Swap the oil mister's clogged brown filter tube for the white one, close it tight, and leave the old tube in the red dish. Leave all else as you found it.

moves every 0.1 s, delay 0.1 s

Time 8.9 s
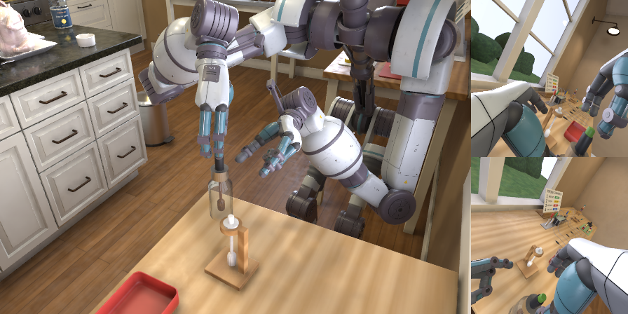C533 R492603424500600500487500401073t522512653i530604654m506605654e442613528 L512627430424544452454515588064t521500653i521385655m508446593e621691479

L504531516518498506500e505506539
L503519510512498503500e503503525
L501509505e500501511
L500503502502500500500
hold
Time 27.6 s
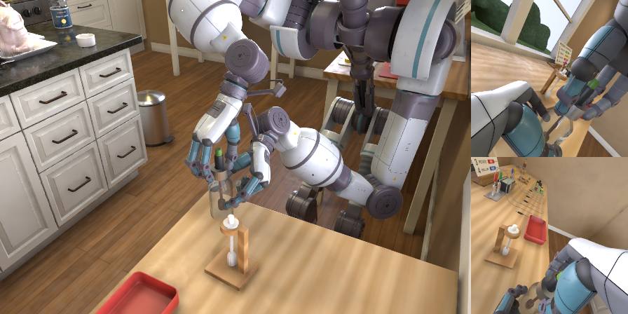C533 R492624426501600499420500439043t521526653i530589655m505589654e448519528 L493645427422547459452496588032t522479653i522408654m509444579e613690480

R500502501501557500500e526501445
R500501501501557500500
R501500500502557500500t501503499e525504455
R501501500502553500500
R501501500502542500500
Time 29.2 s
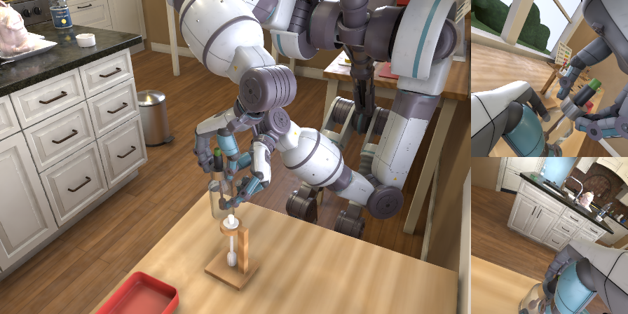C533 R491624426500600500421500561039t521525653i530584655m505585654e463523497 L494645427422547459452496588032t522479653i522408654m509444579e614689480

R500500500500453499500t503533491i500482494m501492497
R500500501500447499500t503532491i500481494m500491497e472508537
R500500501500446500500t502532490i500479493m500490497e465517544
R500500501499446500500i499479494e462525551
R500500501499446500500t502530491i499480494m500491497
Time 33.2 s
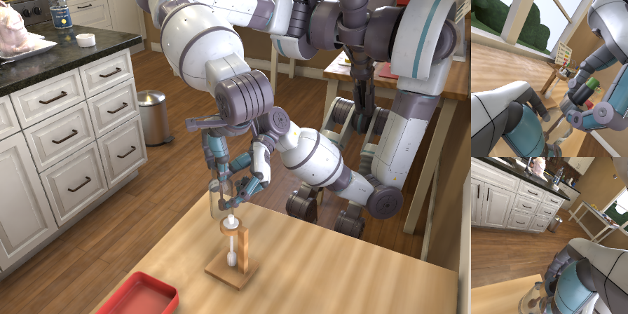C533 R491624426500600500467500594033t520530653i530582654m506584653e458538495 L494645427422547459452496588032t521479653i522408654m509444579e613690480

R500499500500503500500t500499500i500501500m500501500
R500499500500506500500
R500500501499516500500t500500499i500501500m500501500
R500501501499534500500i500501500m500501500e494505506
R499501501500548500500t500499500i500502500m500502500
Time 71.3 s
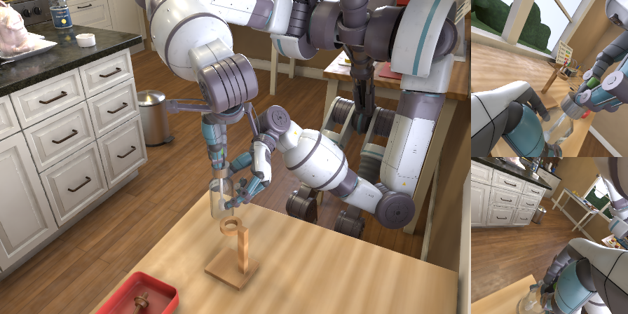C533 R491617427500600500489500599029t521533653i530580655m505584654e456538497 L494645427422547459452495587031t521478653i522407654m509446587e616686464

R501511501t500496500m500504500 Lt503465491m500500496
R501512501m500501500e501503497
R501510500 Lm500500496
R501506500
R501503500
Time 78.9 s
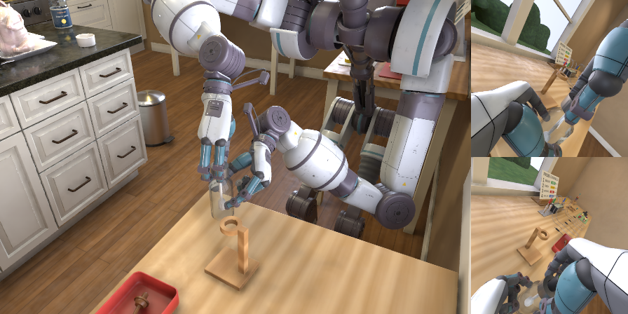C533 R493624427499600501490501401039t520528652i531587654m505588655e438532546 L494645427422547459452496588032t522478653i522407654m509445579e616686464

R499499500499470498500t500501500
R500499500499471498500e490525511
R500499499499471499500e487540506
R499500499500470499500e486551502
R499500500500469499500t500501500e489550497
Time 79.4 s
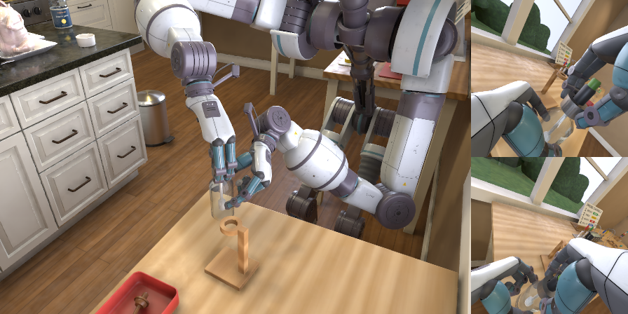C533 R493624427499600500538500407039t520528652i531587655m505588655e435541550 L494645427422547459452496588032t522478653i522407654m509445579e616686464

R500500501500468499500
R500499500500465499500t501500500
R500500500501461500500
R500500500501457500500e504520464
R500500500501451500500t500499500i500498499e508513455
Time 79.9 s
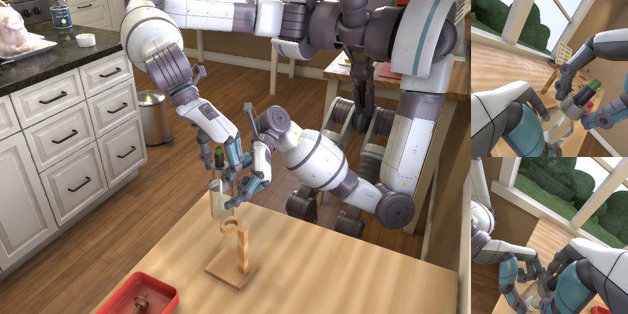C533 R492624427499600500588501452039t521528653i531588655m505588655e432562540 L494645428422547459452496588032t521478653i522407654m509445579e616686464

R500500500501446500500
R501500500501444500500e516508443
R500499499501444500500i500498500e519501445
R500499500502443501500e522492447
R500499500502445501500e523489451
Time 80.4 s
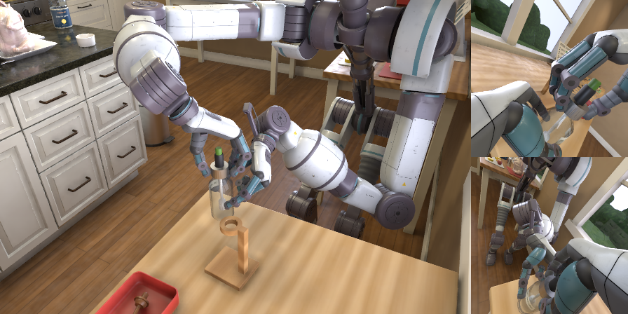C533 R492624427501600498589500546039t521528653i531587654m505588655e440565514 L494645427422547459452496587032t521478653i522407654m509445579e616686464

R500498499502455501500
R500499499501468501500e514488476
R499499500501483501500
hold
R500500501500499501500
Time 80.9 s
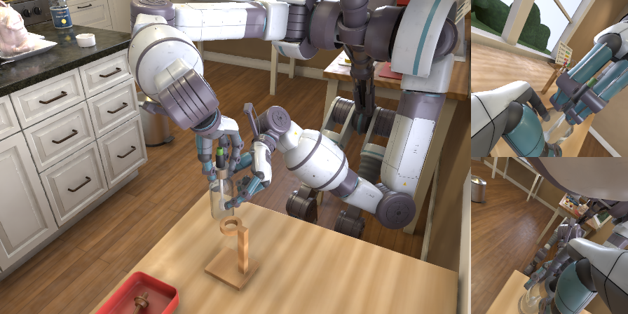C533 R492624427501600500548500588039t521527653i531586654m505588655e447560503 L494645427422547459452496587032t521478653i522407654m509445579e616686464

R500500500i500501500
hold
Rt500500501i499500501m500498500
R500500500500501500500t500503501i499497501m500495500
R500500500500503500500t500504500i499496500 Lt504465491i505533491m500499500
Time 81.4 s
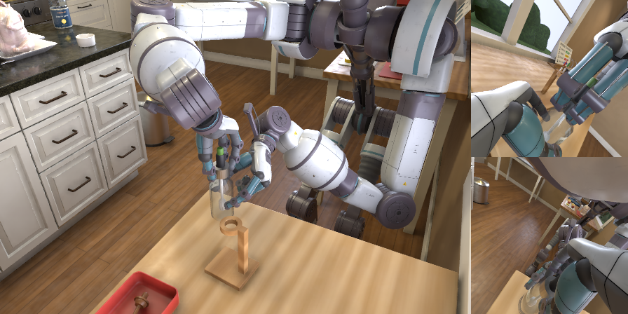C533 R492624427500600500548500588038t521528653i530586655m505586655e447560503 L494645427422547459452496588032t521478653i522407654m509445579e616686464

R500500500500506500500t500505500m500499500
R500500500500513500500t501510498i500493498m501497499
R500501500500530500500t502520495i500487496m501494497e490499519
R500501501500546500500t503526493i500483495m501491497
R500500501499555499500t503523494i499484496e479499546
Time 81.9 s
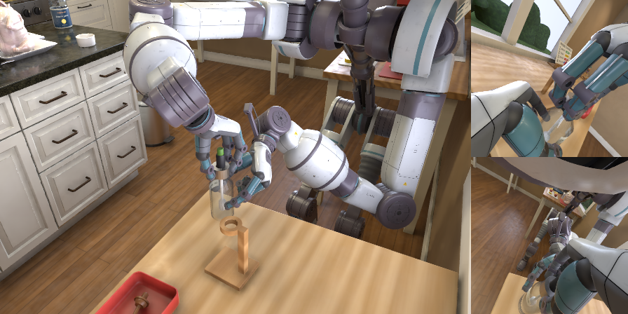C533 R492624427499600500573501568033t521531653i530584654m506585654e444561507 L494645427422547459452496588032t522478653i522407654m509444579e616685464

R500500501499557499500t503523494
R499500500499557499500e481495555
R500500499498556499500t502522494i499485496
R500500500498553499500t502521495m500492498e489487551
R500501500498548499500t502520495i499486497m500493498
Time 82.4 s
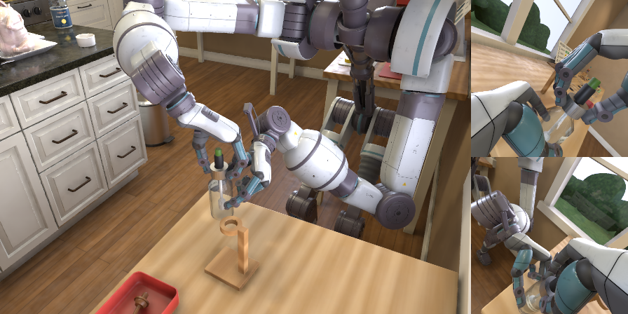C533 R492624427499600501594501466033t521531653i530584655m506585654e434557537 L494645427421547459452496588032t523478653i522407654m509444579e616686464

R499500500498543500500i500487497e497478537
R500500500498537500500t502518496
R500501499498533500500t502517496i500488497e503472520
R500501499499532500500t502515496i499489497m500494498
R499500500499530500500t501515497i499490497
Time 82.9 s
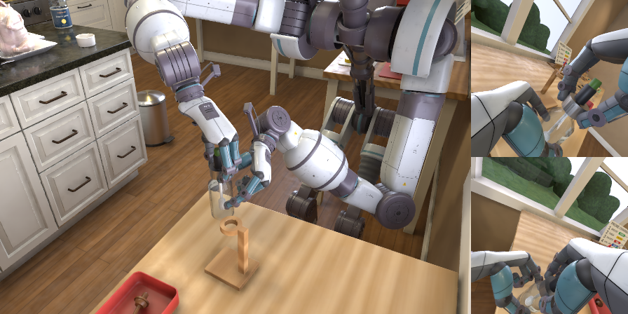C533 R492624427500600501552500414033t522531653i531584655m506585655e434544549 L494645427422547459452496588032t523478653i522407654m509444579e616686464

R500501500499528500500e506478504
R500501500500528501500t501516496i499489497e501494502
R500501500500529501500t501517496i499488497e496513500
R499501499500533500500t501518496m500493498e493527496
R499501499499536500500i499487497e493534490
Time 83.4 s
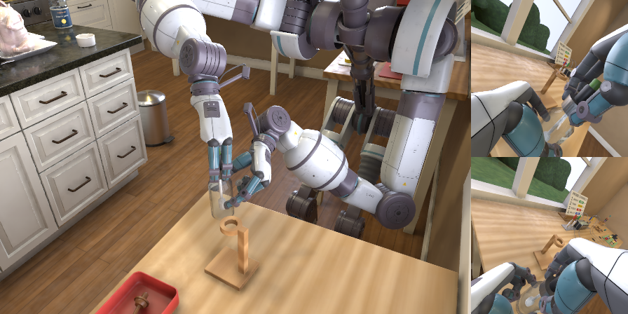C533 R493624427501600501501501400033t522531653i530584655m505585655e434544549 L494645428422547459452496588032t522479653i522407654m509444579e616686464

R499501499499539501500e495534481
R499501499500544501500
R500501498500548501500
R500501498500550502500t501516496i499488497m501494498e514493446
R500501499501552502500i499489497e519488441
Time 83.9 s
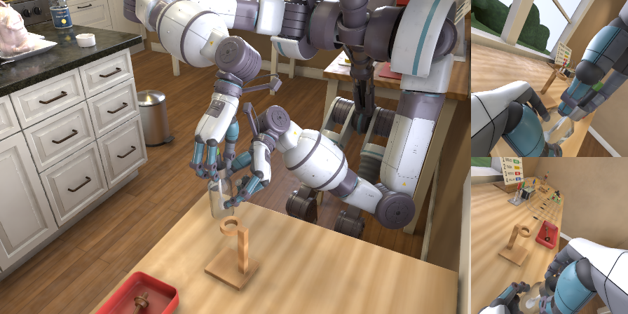C533 R492624426502600499428501430033t522530653i530584655m505584655e436551532 L494645428422547459452496588032t522479653i522407654m509444579e616686464

R499501500501555501500t501515497m501495498e523484441
R499501500501556501500t501516497e530472442
R499501501502557502500t501517496i500489497e539453445
R499500501503557502500t501518496m500495498e544448450
R499499501502550501500e538460462
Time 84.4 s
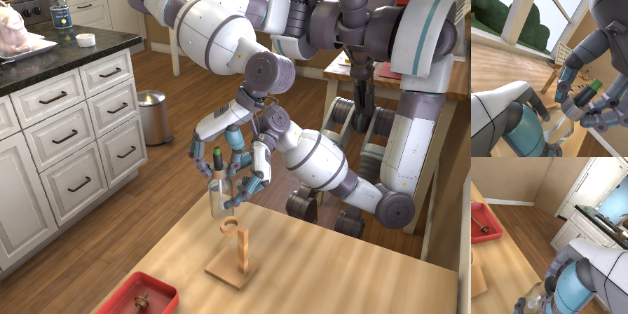C533 R492624426501600499403501523033t521530653i530583654m506584654e452535505 L494645428422547459452496588032t522479653i522407654m509444579e616686464

R499499501502538501500t501519495i499489497e526477475
R499500502502530501500e520483482
R500500502502527500500e524476484
R501500501501526500500t501520495i500488497m501494498e544451481
R501499500501525500500t501521495i500487497e565434478
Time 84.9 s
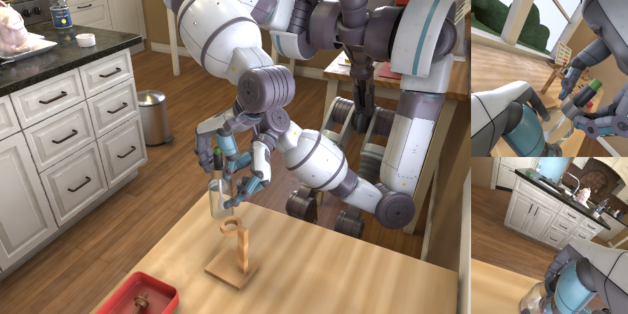C533 R491625427500600499428501569033t521530653i530583654m505584654e462525497 L494645428422547459452497588032t522479653i522407654m509444579e616686464

R500498500501522500500t502522495e565442480
R499498500500513500500m500493498e539470489
R498498500500505500500t502521495
Rt502520496i499488497m500494498
Rt502518496i499489497
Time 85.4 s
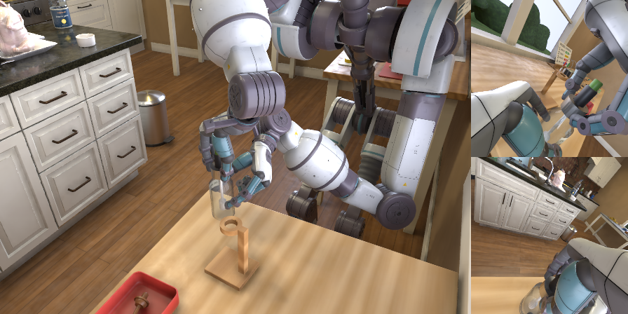C533 R491625427500600499448500585033t520530653i530583655m505584654e484505491 L494645428422547459452496588032t522478653i522407654m509444579e616686464

Rt501512498i500493498m500496499
R501499500501499500500t500503500i500498500m500499500
R501499500501497500500t500500499i500501500m500501500e495502502
R500499500500494499500t500500499e492504504
R500500501500487499500i500501500m500501500e485508507
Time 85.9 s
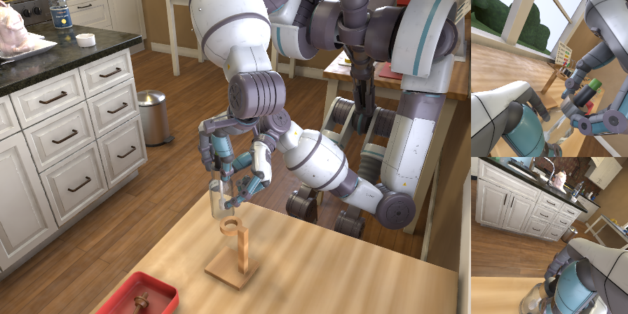C533 R491624427500600500444500583037t520527653i530584655m505585654e483505491 L494645427422547459452496588032t522478653i522407654m509444579e616686464

R501501501501471500500t501500500i500502500m500502500e466520516 Lt502465491
R501501500501457500500t500499500i500503500m500503500e448537524
R500501500500451500500t500499500e448537530
R500501500499450500500e455530534
R502500500499449500500t499501500e461524537
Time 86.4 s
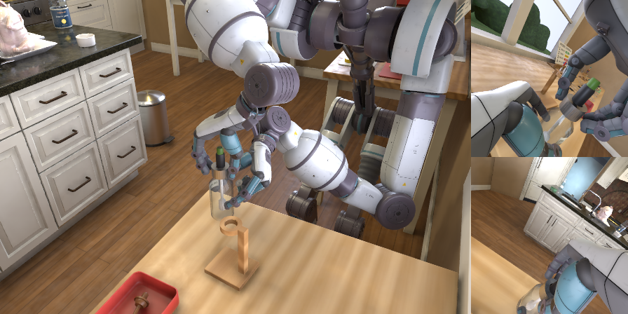C533 R491625426500600501406500535042t521524653i530586655m505588654e466517499 L494645427422547459452496588032t521478653i522407654m509444579e616686464

R502500500500449499500e463523542
R501499500500450499500
R500500501499450499500t499502500e472511550
R500500501499449499500e475507554
R501500501499452499500
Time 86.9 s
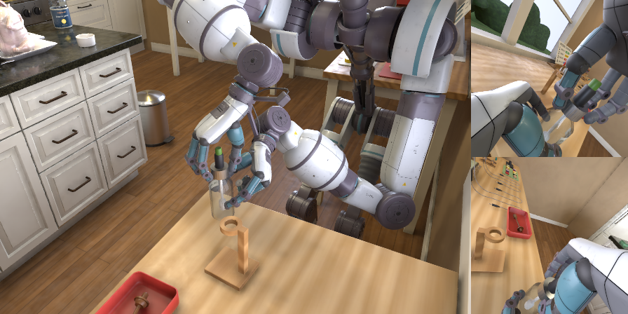C533 R492624426500600501420501440042t521525653i530587655m505588654e446527525 L494645427422547459452496588032t521478653i522407654m509444579e616686464

R501500501499461499500e475528546
R500500501499472499500t499502499
R499501500499485499500
Rt500501500
hold
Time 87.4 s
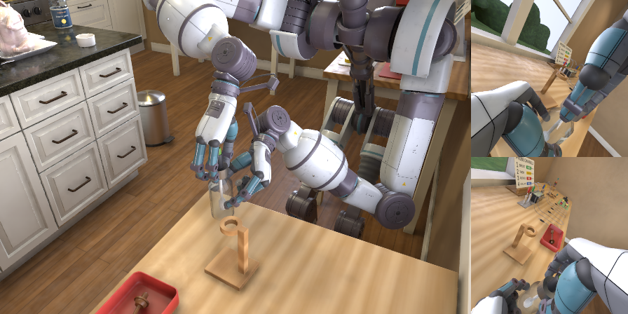C533 R492624426500600500452500412041t520526653i530587655m505588654e439535538 L494645427422547459452496588032t521478653i522407654m509444579e616686464

hold
R500500500500501500500t501500500i500496500m500498500
R500500500500502500500m500495500
R500500500500506500500t501501500i500499500m500499500
R500500500500512500500t502513498i499494498m501498499
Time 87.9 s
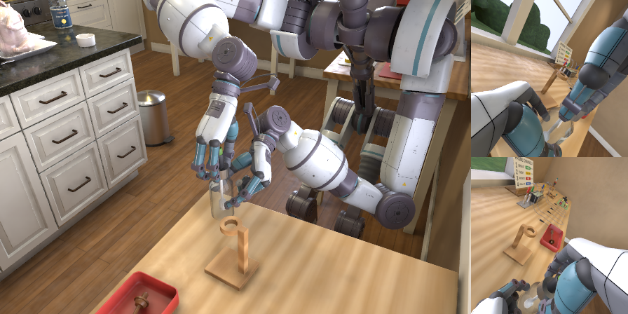C533 R492624426500600500449500414039t521525653i530584655m505585654e439535538 L494645427422547459452496588032t521478653i522407654m509444579e616686464

R500500500500527500500t502521496i499489496m501497498
R500501499500541500500t502518497i499490497e516491456
R500501498500548501500t503518496i500486496m500497499
R500500498501550501500t504521495i500484496m500496499e523492447
R499500499501550501500t504524494i500482495m500495499
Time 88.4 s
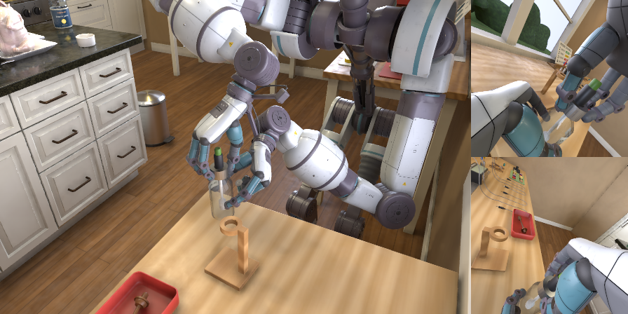C533 R492624426501600499406501467034t520530653i530584654m506583653e446532518 L494645427422547459452496587032t522478653i522407654m509444579e616686464

R498500500501550501500t505527492i499480494m500495498e522501455
R499500500501550501500t505530491i499478493m500494498e523499459
R499500500501548501500t505529492i499479494e526489465
R499500500501537501500t505527493i499480494m500495499e522487475
R499500500501526501500t506526493m500496499e518486483
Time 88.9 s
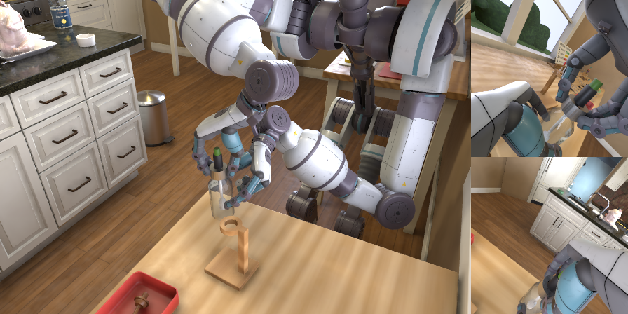C533 R492625427501600499412501547032t519530653i531584654m506582653e457530501 L494645427422547459452496588032t522478653i522407654m509444579e616686464

R498500500501520501500t506524494i498482495m500497499e515487487
R499500500501518501500t506522495i499485496
R500500500501518500500t506520495m500498499e517483490
R500501500500520500500t505519496i499485496e542452486
R499500500500523500500t505518496e567432480
